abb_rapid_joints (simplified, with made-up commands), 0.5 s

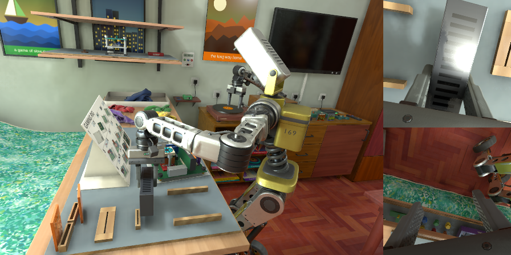R joints 91 78 -63 131 -70 111 -15, 290 -299 209, 0 0 -100, -95 32 0, 69. L joints 79 95 -76 102 -96 101 -47, 305 537 114, -13 15 -98, 79 61 -1, 40. Torso joints 404. Base. Camera -80 1020 558, 41 -83 -36, -88 -47 8
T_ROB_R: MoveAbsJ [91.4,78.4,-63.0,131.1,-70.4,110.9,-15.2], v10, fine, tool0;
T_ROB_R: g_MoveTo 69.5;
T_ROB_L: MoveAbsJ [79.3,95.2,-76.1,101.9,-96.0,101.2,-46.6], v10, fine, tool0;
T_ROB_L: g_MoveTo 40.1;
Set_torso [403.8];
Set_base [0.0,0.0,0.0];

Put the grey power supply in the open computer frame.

T_ROB_R: MoveAbsJ [90.8,79.0,-63.4,131.6,-71.1,110.1,-15.6], v10, fine, tool0;
T_ROB_L: MoveAbsJ [82.8,76.6,-71.8,99.0,-96.9,108.0,-49.1], v300, fine, tool0;
T_ROB_L: g_MoveTo 0.0;
Set_torso [408.4];
